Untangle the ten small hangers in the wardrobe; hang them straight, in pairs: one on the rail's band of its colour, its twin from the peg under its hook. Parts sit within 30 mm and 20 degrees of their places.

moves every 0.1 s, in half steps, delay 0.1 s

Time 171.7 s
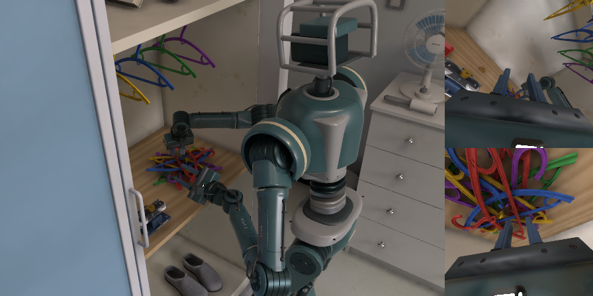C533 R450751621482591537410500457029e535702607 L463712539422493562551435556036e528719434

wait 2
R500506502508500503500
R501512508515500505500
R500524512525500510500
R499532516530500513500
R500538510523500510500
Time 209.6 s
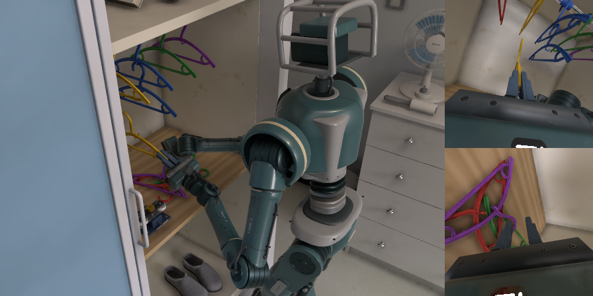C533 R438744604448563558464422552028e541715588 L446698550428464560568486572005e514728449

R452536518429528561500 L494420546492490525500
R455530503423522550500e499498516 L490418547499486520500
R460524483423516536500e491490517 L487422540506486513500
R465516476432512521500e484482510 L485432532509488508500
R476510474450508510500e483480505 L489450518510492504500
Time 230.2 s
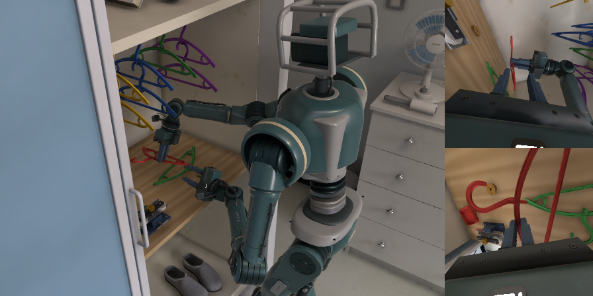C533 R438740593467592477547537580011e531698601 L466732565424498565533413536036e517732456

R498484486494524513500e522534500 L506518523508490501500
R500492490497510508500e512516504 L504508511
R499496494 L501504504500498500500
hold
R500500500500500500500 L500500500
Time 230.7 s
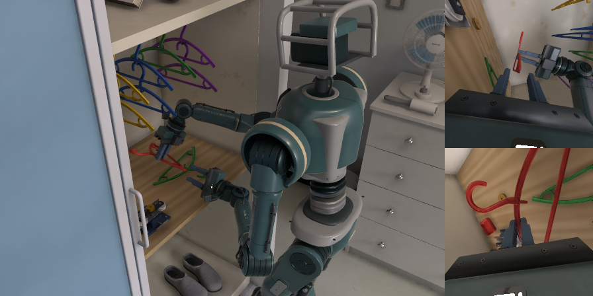C533 R437735589453586481559547566011e536707601 L468737571420493559531411532036e522736465

hold
hold
L492498501
L481496505498502498500
L465496515496504497500
L456494523494504497500e465498516
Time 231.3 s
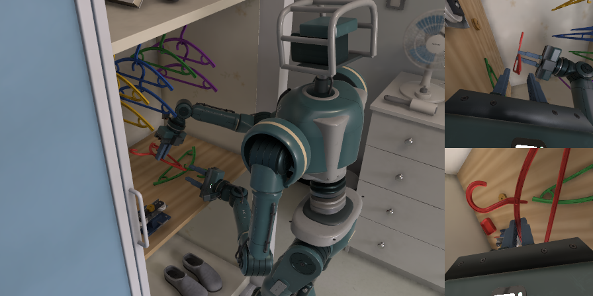C533 R437735589453586481559547566011e537707601 L466737571420494559531411533036e521736465

L453496527e466500525
L461498528
L474500522
L486498512500502500464
L493500505
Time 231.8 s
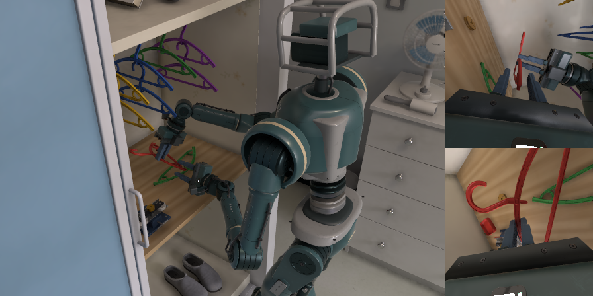C533 R437736589453586481559547566011e537707601 L456736578421496561531411534036e514736471

hold
hold
hold
hold
hold
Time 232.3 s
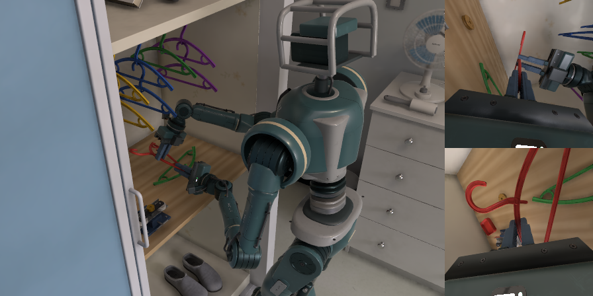C533 R437736589453586481559547566011e537707601 L455736578421496561531411534006e513736472

hold
R500500500500500500510
hold
hold
hold
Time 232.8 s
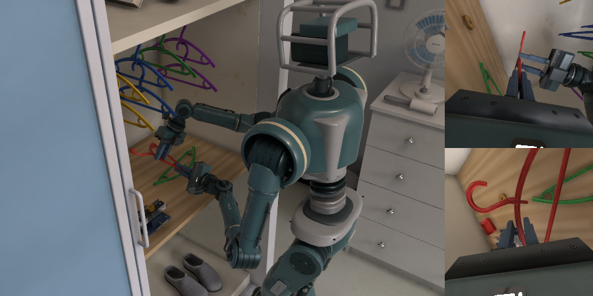C533 R437735589453586481559547566021e537707601 L455736578421496561531411534005e513736472

R500498500500500500508
R502494502
R506488503
R511478508 L500498498
R514470510500502498500 L499496496500498502500
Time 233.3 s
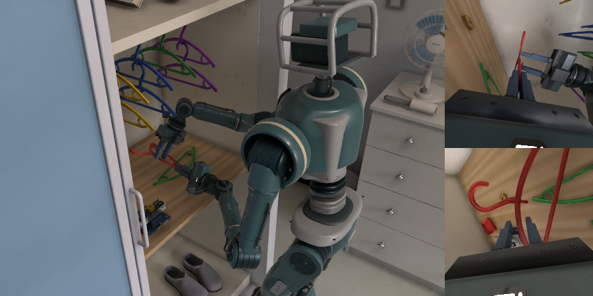C533 R438734590453586481559547566029e537707601 L455736578421496561531411534005e513736472

R519470519502506490500 L485488479494490511500
R522482524501510480500 L472478463486482524500
R519508532503518472500 L458464446478474535500
R516532535504526466500 L454450438473468542500
R519548542504532462500 L452436435469466543500
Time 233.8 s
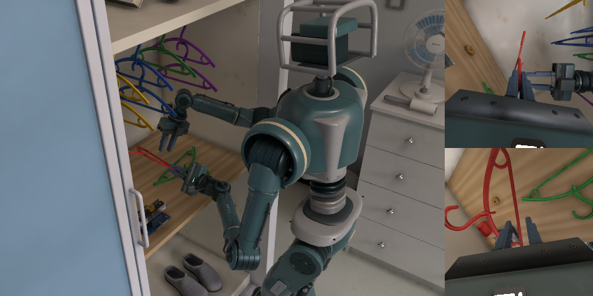C533 R443731596465593486572536560029e535703604 L448730570415487551541423549005e513735470

R522554548506538463500 L452424435467468541500
R527558557509544467500 L452410437463472539500
R532560562513548470500 L453398440459478538500
R536558567516550476500 L455390442460488534500
R538554565517550485500 L454386446460496532500e440452435
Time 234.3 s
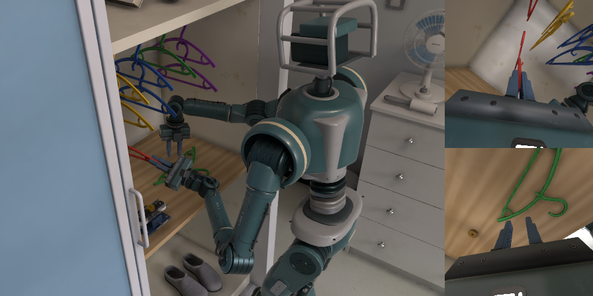C533 R450745611492600502596507528029e530695603 L436708554412469537547461579005e507732464

R540548563518550491500 L457384452463502528500e432438430
R543544560517550493500 L462384459467506527500e432426430
R540538551517546495500 L471394469476508522500e443426440
R536532542515538496500 L478408476485508520500e455434454
R526522529512528498500 L486434486494506513500e470456471
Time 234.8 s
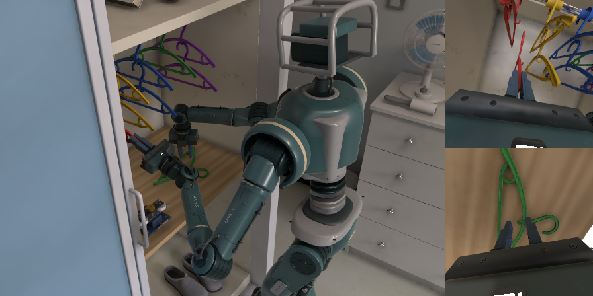C533 R460757625503598517599500485029e533699605 L427679544422461550555496583005e491716447

R515512517508516499500 L495460491499504508500
R509504508504508501500 L499480496
R505502505 L498490498
hold
hold
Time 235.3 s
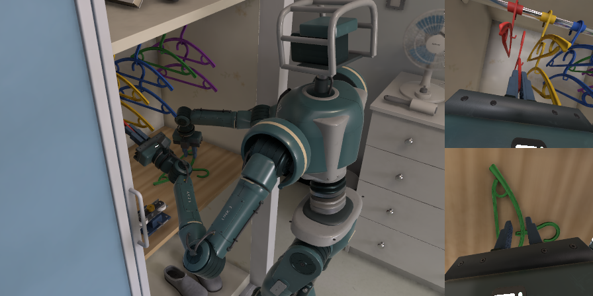C533 R463759629505598522597501474029e535702606 L426671542426458552557500582005e487709443

L500502500500502500500
hold
L500500500
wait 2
R500504500500502500500 L497500495502498500500
R500510498 L489500490
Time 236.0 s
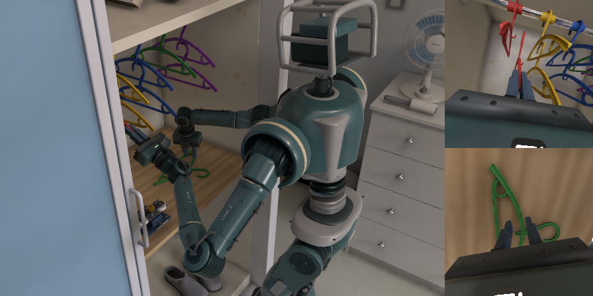C533 R463759629505598521597501475029e535702606 L426671542426458553558500581005e487709442

R501522496500504498500 L483500479500496500500
R503530494500506498500 L478500472
R503532494500506498500 L477504468
R503530494 L481508470
R501526496 L488516484
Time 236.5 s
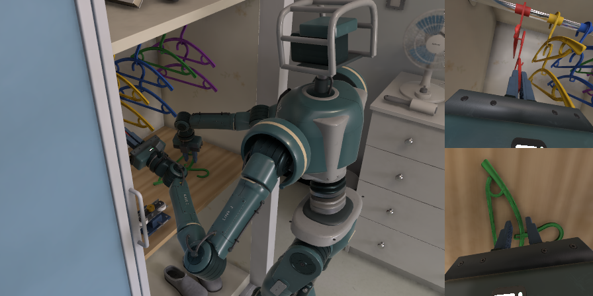C533 R464765628507597521596499471029e534701604 L422671537425458551557500582005e488706439

R500522498 L498520498
R500514500 L503518505
R500512500 L501512504
hold
hold
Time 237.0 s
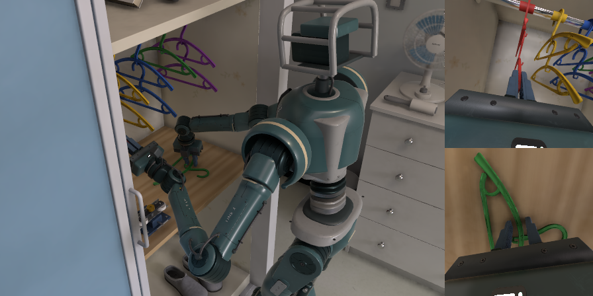C533 R464768628507597522596500471028e532700603 L421675535425458551557500582005e490707438

L498502502
R500512500498502500473 L498502502500500500519
hold
hold
hold
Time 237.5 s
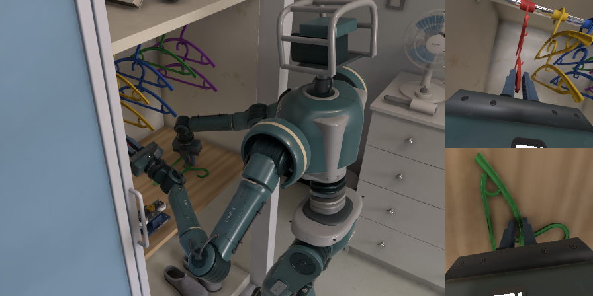C533 R462768628506597522595501470012e532699603 L420675535425458551557500583019e490708438

hold
hold
L500502500500500500512
R508504499 L509504495
R508494499 L518510489
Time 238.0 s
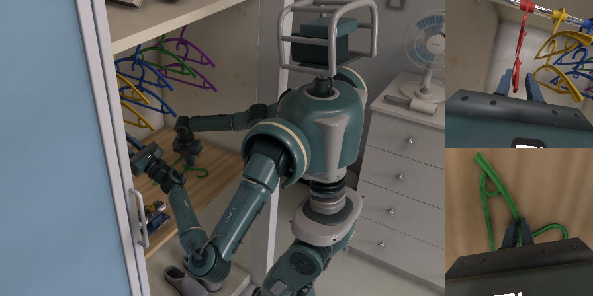C533 R463768628506597521595500470011e532699603 L421675535425458551557500582034e490708438

R506478501500500498500 L532518477
R500462500 L543524471
R500464500 L539522472
R500474502 L527514482
R500488502 L513506492
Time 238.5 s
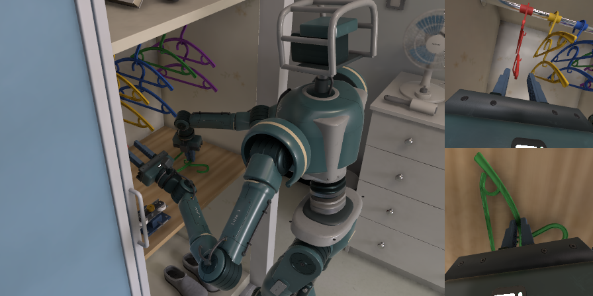C533 R464762628507597521595500470011e534702604 L429680529425458552557500582036e497706432

hold
hold
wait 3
L498502500
hold
L500502500
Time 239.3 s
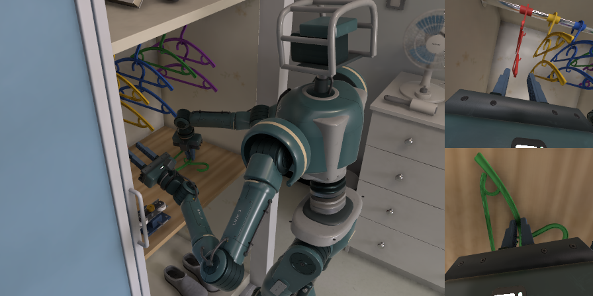C533 R464761628507597521595499470011e534701605 L430681529425458551557500582036e498705430

hold
hold
R497498493498490500500 L502504500500500498500
R490496486496478501500 L502510500501502496500
R482490475493460503500 L506518501504504490500
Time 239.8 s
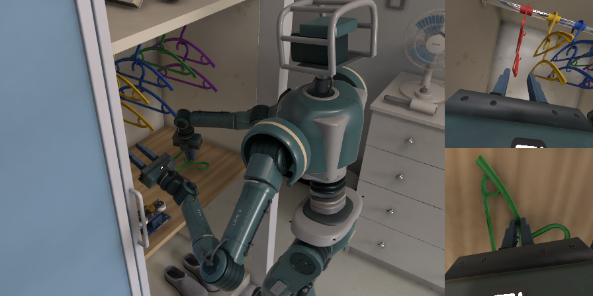C533 R464761627507597521596499472010e534702605 L430681529425458551557499582036e498705430

R476486464491442505500 L510524504504506487500
R469484454489424504500 L515532507505508483500
R464482449491414507500e503502505 L517536507505510481500e506492491
R460480449492410509500 L519540507506510479500
R461480451496408512500 L519538507506510479500
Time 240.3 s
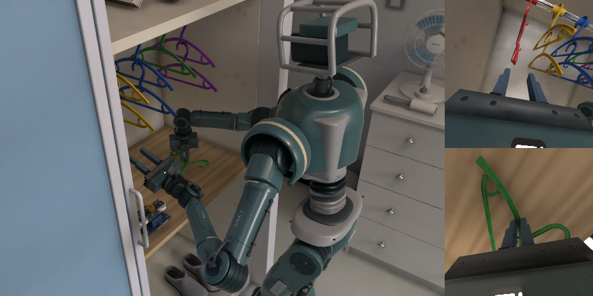C533 R457757617494599514596502527010e535703605 L433688530423466555561489579036e500705429

R463480453498406512500 L519540507506510479500
R465480454500406512500 L521538508505508481500
R465478456502408514500 L523540508507508481500
R467478456503408517500 L525538508507508481500
R471478457507408519500 L525538508507506481500
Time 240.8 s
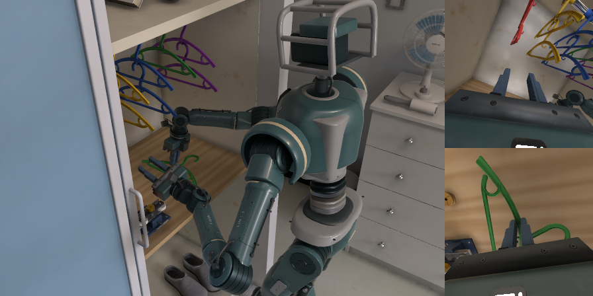C533 R447752605478597502544509589010e535702605 L439698532423477559564474573036e503705428

R473478457507408521500 L525538508507506481500
R473476457508408524500 L527538509507506481500
R475474457508410526500 L529538509507506483500
R477474454508412528500 L529536509509506483500
R480474452507412530500 L529536509509504483500
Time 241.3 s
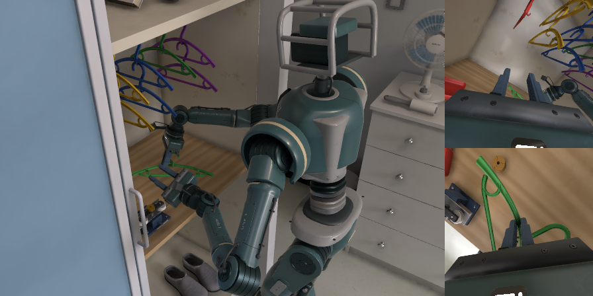C533 R440746594466593485464502593010e534701606 L446708534423487563562459567036e508708428

R482472450507412534500 L529536507509504483500
R486470451506414537500 L531536507509504483500
R488470449505418541500 L531536507509504483500
R491468446503420545500 L533534509509504485500
R493466444500422547500 L533532508509504485500
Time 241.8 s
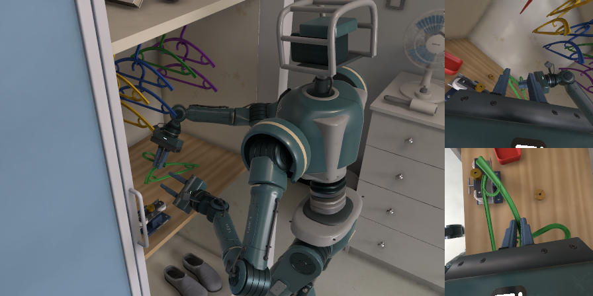C533 R436739581460583461412477541010e533699605 L453717536424493565557444561036e515711428

R497464443498426548500 L533532508509502485500
R499466447496434548500 L530528505508502487500
R502470454495446544500 L525524506508502489500
R502478466497464532500 L517516505505502493500e506502501
R501488480499480520500 L510510502503500494500
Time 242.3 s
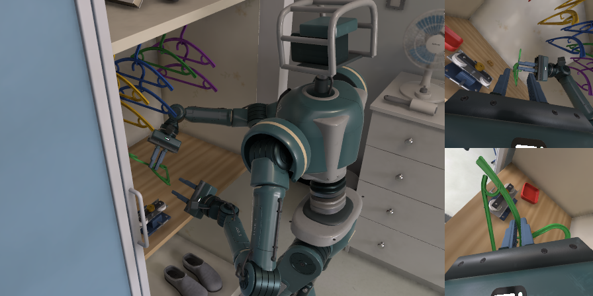C533 R435731567462566435420441487010e531698602 L461725537425498566550433555036e521714429

R502494490498490510500 L504504501
L502502500
R500500498500498502500
R500500500
R500500500500500500500
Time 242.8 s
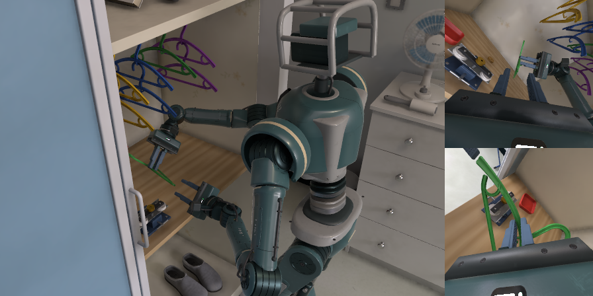C533 R435729564463562431428434480010e531698601 L463726537425499566549431554036e522714430

hold
hold
hold
L491500503500504502500
L481502507501506506500
L467502517501508508500
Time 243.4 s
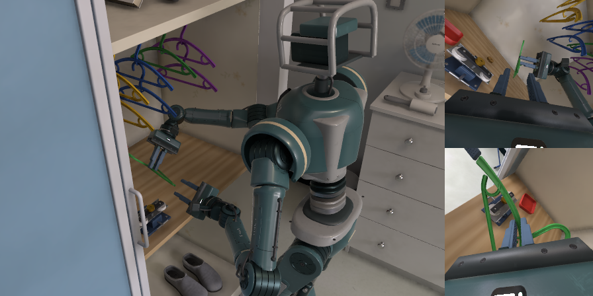C533 R435729564463562431428434480010e531699601 L461726538426498567550432553036e521714430

L457502527501508508500
L458498534499506504500
L464498535
L476498524
L486500514500500500464
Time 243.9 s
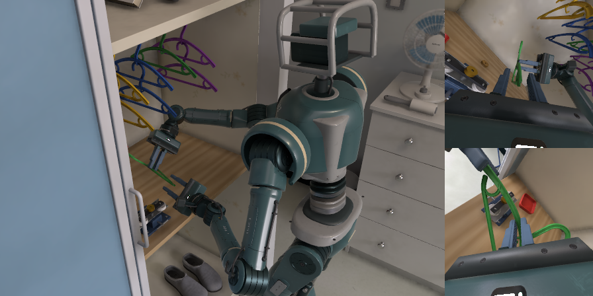C533 R435729564463562431428434480010e531698601 L452726545429495571556434551036e514718435

L495500505
hold
L500500500
hold
hold
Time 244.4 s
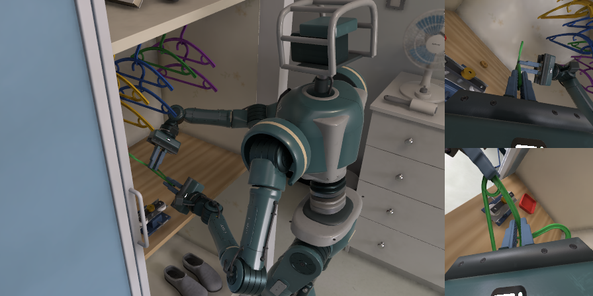C533 R435729564463562431428434480010e531698601 L451726546429495571556434551006e513719437

hold
hold
R500500500500500500510
hold
hold
hold
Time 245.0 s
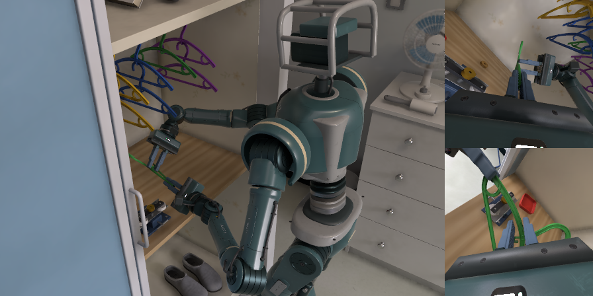C533 R435729564463562430427434480020e531698601 L451726546429495571556434551005e513719437

R500498502500500500508
R503496505
R507492509e507502517
R514484516
R519478521500498502500 L496498497498500502500
